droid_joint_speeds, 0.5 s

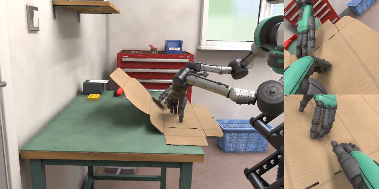R joints 29 44 -32 107 51 -59 -5, 510 -159 794, 5 3 -100, 77 64 5, 33, tips 56 104 74, 27 143 97, 4 160 92, -18 145 97, -40 123 85. L joints 48 21 -42 81 70 -76 -54, 516 28 795, 2 -3 -100, -4 100 -3, 96, tips 15 11 122, 21 -106 124, 4 -106 125, -12 -107 121, -28 -104 102. Torso joints 234. Base. Camera 624 1189 1152, 5 -97 -22, -100 -6 2

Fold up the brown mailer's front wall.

[-0.24, 0.40, 0.39, -0.06, 1.01, 0.02, -1.08, 0.69, 0.000, 0.000, 0.000, 0.000, 0.000, 0.000, 0.000, -0.005, 0.008, 0.000, 0.000, 0.000, 0.000, 0.000, 0.000, 0.01, 0.00, -0.02, 0.00, -0.03, -0.01, 0.03, 0.10, 0.000, 0.000, 0.000, 0.000, 0.000, 0.000, 0.000, 0.000, 0.000, 0.000, 0.000, 0.000, 0.000, 0.000, 0.000, -0.001, 0.000, 0.000, 0.000]
